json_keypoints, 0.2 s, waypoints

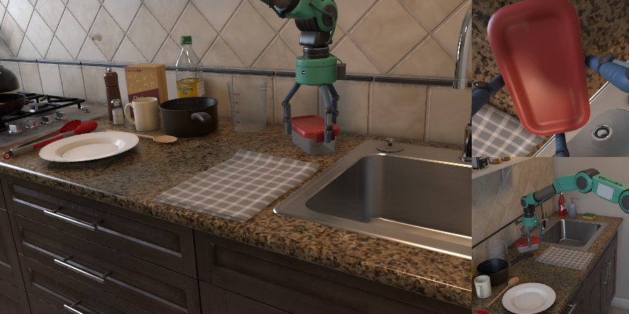R 867 462 44, -1 0 -100, 83 56 0, 128. Camera 483 -709 416, 14 94 -33, 98 -17 -6
{"arm": {"points": [867.7, 461.5, 163.5, 805.6, 420.6, 43.7, 928.3, 503.4, 43.3]}}

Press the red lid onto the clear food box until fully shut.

{"arm": {"points": [867.2, 462.3, 169.1, 805.9, 420.5, 49.2, 928.3, 503.7, 49.0]}}
